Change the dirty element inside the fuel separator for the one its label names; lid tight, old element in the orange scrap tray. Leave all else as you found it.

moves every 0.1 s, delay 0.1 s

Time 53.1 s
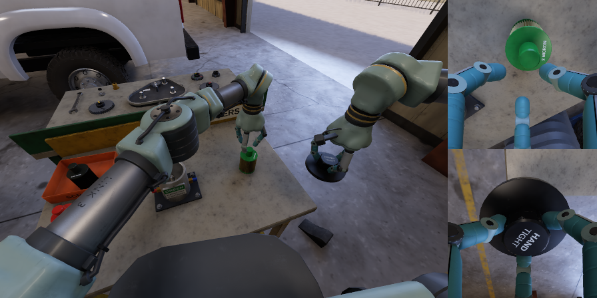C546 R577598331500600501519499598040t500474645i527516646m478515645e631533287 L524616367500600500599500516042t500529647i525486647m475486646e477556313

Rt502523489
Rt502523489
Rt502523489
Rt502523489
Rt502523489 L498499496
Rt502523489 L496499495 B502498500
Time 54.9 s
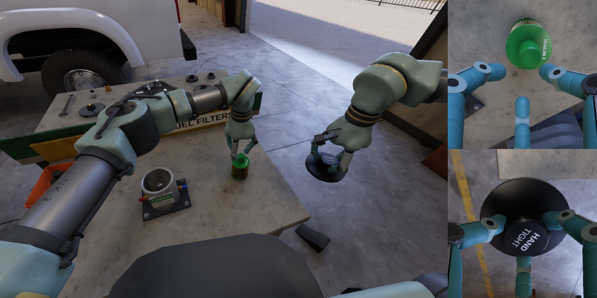C546 R577598331500600501519499598040t500474645i527516646m478515645e632533286 L514616358500600500599500517042t500529647i525486647m475486646e455557318

Rt502523489
Rt502523489
Rt502523489
Rt502523489
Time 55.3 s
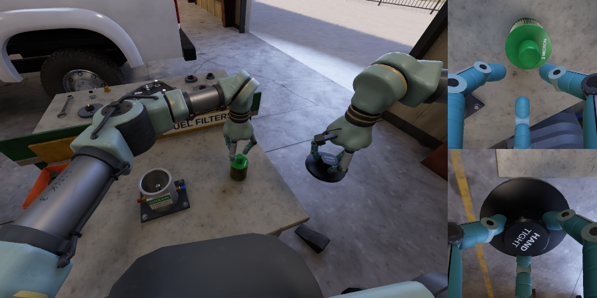C546 R577598331500600501519499598040t500474645i527516646m478515645e632533287 L514616357500600500599500516042t500529647i525486647m475486646e454557318

Rt502523489
Rt502522489
Rt502522489 L499499498
Rt502522490i456478467
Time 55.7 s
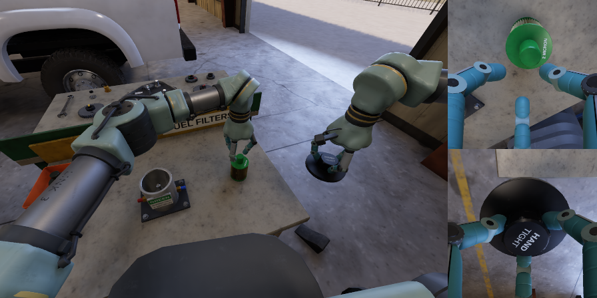C546 R577598331500600501519499598040t500474645i527516646m478515645e632533287 L514616357500600500599500516042t500529647i525486647m475486646e455557318

Rt502522490
Rt502522490
Rt502522490
Rt502522490
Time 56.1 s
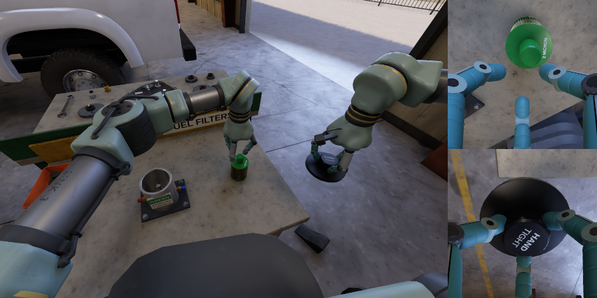C546 R577598331500600501519499598040t500474645i527516646m478515645e632533287 L514616357500600500599500516042t500529647i525486647m475486646e454557318

Rt502522490 L501499500
Rt502522490 L508502506
Rt502522490 L513507510
Rt502522490 L512517510
Rt502522490 L507523505
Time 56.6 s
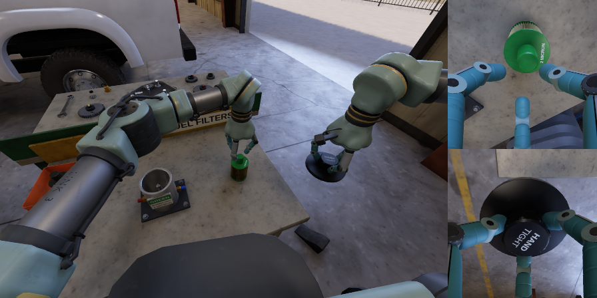C546 R577598331500600501519499598040t500474645i527516646m478515645e632533287 L516617359500600500599500516042t500529647i525486647m475486646e459557318

Rt502522490 L501526501
Rt502522490 L499523499
Rt502522490 L498514498
Rt502522490 L499506498
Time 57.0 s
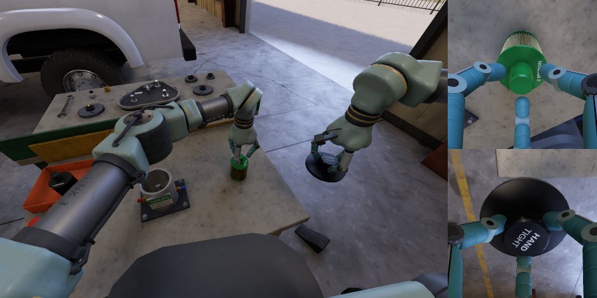C546 R577598331500600501519499598040t500474645i527516646m478515645e631533287 L518625361500600499599500516042t500529647i525486647m475486646e462562317

Rt502522490
Rt502522490
Rt502522490
Rt502522490
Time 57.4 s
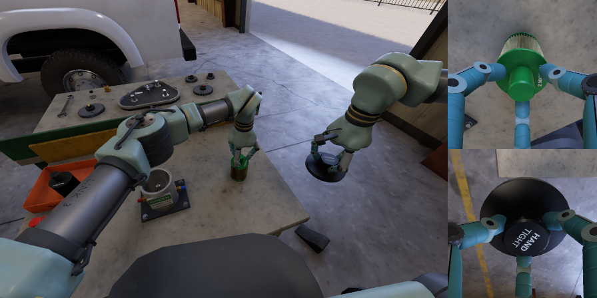C546 R577598331500600501519499598040t500474645i527516646m478515645e632533287 L518627361500600500599500516042t500529647i525486647m475486646e462563317

Rt502522490
Rt502522490 L498498499
Rt502522490 L498498500
Rt502522490
Rt502522490
Rt502522490
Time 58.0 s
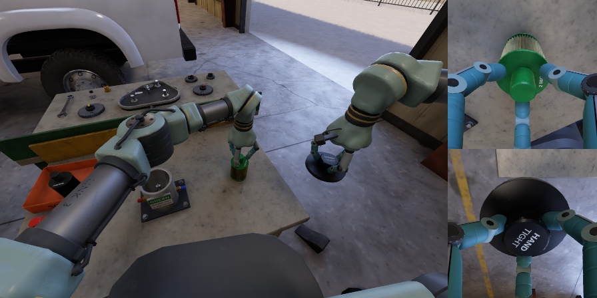C546 R577598331500600501519499598040t500474645i527516646m478515645e632533287 L518627361500600500599500516042t500529647i525486647m475486646e463563317

Rt502522490
Rt502522490 Lt500498500i498501500m501501500
Rt502522490 Lt500495500i496502500m504502500
Rt502522490 Lt500495500i496502500
Rt502522490 Lt500495500i496502500m504502500
Rt502522490 Lt500495500i496502500m504502500
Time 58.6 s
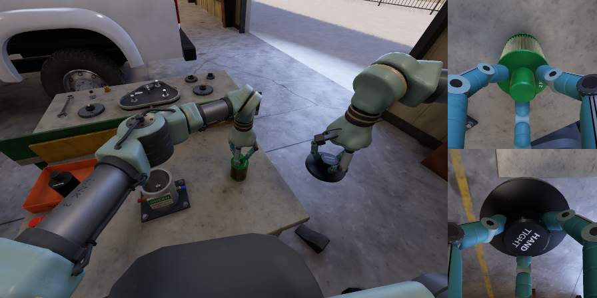C546 R577598331500600501519499598040t500474645i527516646m478515645e632533287 L518627361500600500599500516034t500525647i522488647m478487646e463563317

Rt502522490 Lt500495500i496502500m504502500
Rt502522490 Lt500495500i496503500m504502500
Rt502522490 Lt500495500i496503500m499500500
Rt502522490 Lt500500499i495503500
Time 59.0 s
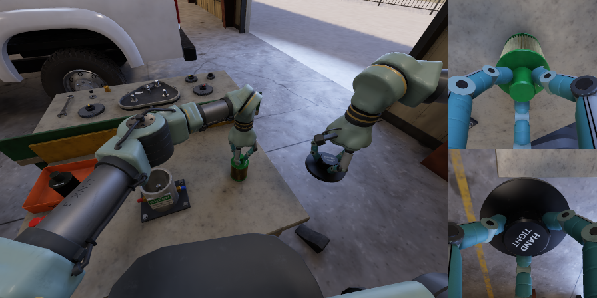C546 R577598331500600501519499598040t500474645i527516646m478515645e632533287 L518627361500600500599500516025t500520647i518490647m481489647e463563317

Rt502522490 Lt500491495i489506494m512508494
Rt502522490 L499499498t500479488i476514483m528516483
Rt502522490 Lt500474486i471517478m532518478
Rt502522490 Li472516479
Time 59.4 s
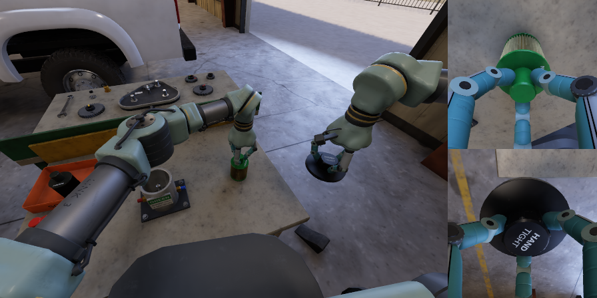C546 R577598331500600501519499598040t500474645i527516646m478515645e632533287 L518627361500600500599500516021t500518646i515491646m482490646e463563317

Rt502522490 L499488498
Rt502522490 L499474498
Rt502522490 L497456498
Rt502522490 L494444496t500476486i471517478m531519478
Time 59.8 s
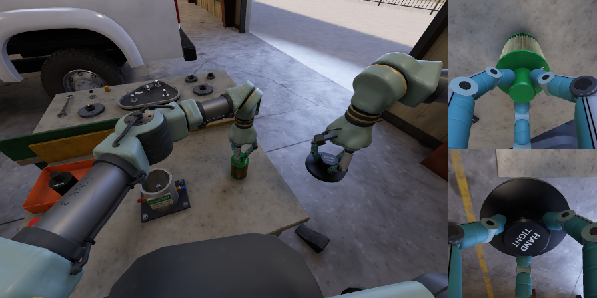C546 R577598331500600501519499598040t500474645i527516646m478515645e632533287 L518623361500600500599500516021t500517646i515491646m482489646e462562317

Rt502522490 L486439493t500472483i468519473m535521473
Rt502522490 L477440489t500469481i465521469m538522469e476464502
Rt502522490 L464448484t500468479i463522466m539523466e459473501
Rt502522490 L454457480e450479500
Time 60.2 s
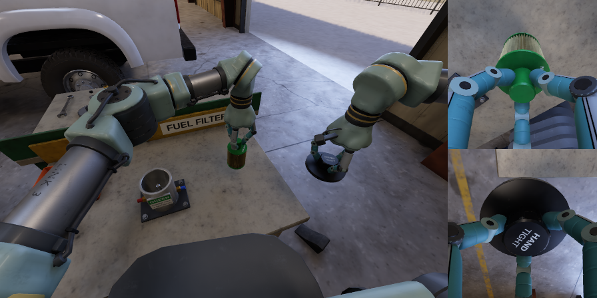C546 R577598331500600501519499598040t500474645i527516646m478515645e631533287 L513603359500600500599500516020t500517646i515491646m483489646e457549318

Rt502522490 L445468477e441483497
Rt502522490 L440477474e436488493
Rt502522490 L437483473
Rt502522490 L436486472
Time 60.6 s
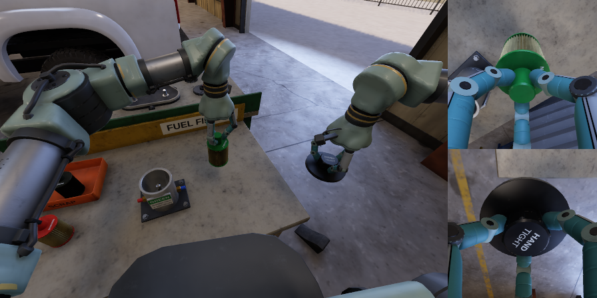C546 R577598331500600501519499598040t500474645i527516646m478515645e632533287 L495593352500600500599500516020t500517646i515491646m483489646e437542317

Rt502522490 L436487473
Rt502522490 L436488473
Rt502522490 L436487473
Rt502522490 L436487473e445497472
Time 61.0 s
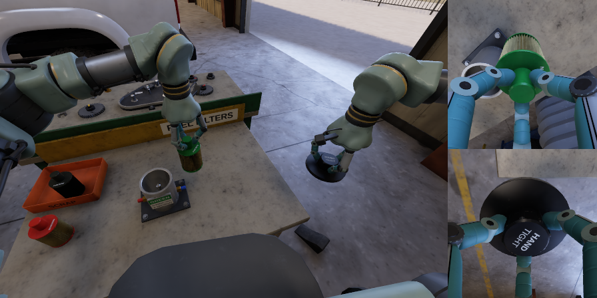C546 R578598331500600501519499598040t500474645i527516646m478515645e632533286 L474589344500600500599500516020t500517646i515491646m483489646e414540311

Rt502522490 L437490473
Rt502522490 L439494474
Rt502522490 L452505479
Rt502522490 L469517486
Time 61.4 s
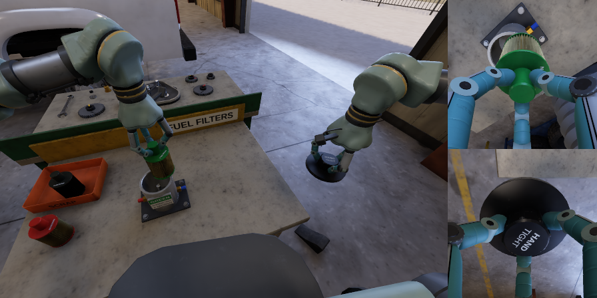C546 R578598331500600501519499598040t500474645i527516646m478515645e632533287 L453586335500600500599500516020t500517646i515491646m483489646e395539301

Rt502522490 L487520493
Rt502522490 L496513497
Rt502522490
Rt502522490
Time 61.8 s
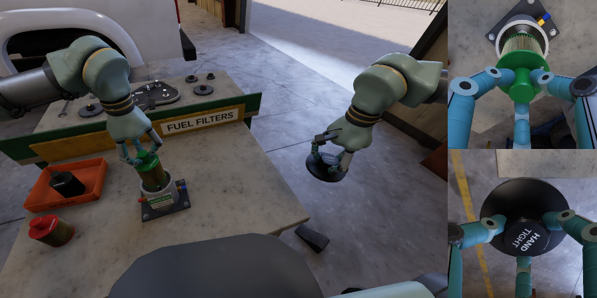C546 R578598331500600501519499598040t500474645i527516646m478515645e633533287 L448592333500600500599500516020t500517646i515491646m483489646e388543296

Rt502522490 L499499498
Rt502522490
Rt502522490
Rt502522490
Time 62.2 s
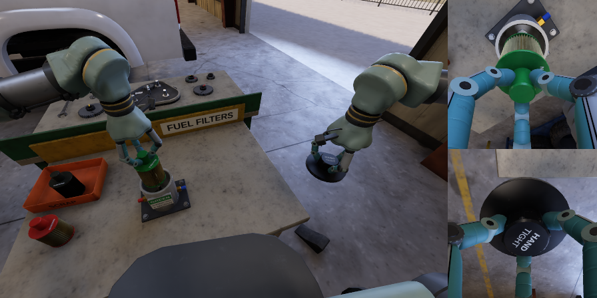C546 R578598331500600501519499598040t500474645i527516646m478515645e632533287 L447592333500600500599500516020t500517646i515491646m483489646e388543296

Rt502522490 L500499500
Rt502522490
Rt502522490 L500499499
Rt502522490
Rt502522490i456478466 L499499498
